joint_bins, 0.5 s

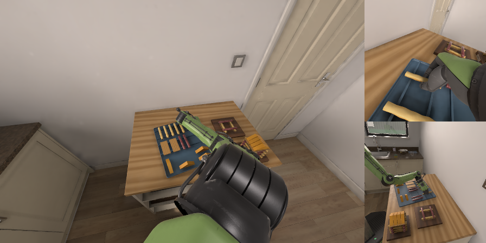R joints 8 42 74 -85 121, 423 -598 21, 29 -18 -94, -53 -85 0, 5, tips 15 33 125, 15 62 126, 6 43 74, -10 40 66. Torso joints 823. Base. Head -52 46. Camera 99 -64 699, 43 -55 -72, -79 -61 0

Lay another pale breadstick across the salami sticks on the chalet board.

128 128 128 128 128 0 128 133 127 129 123 127 128 128 125 128 128 125 128 128 128 128 128 128
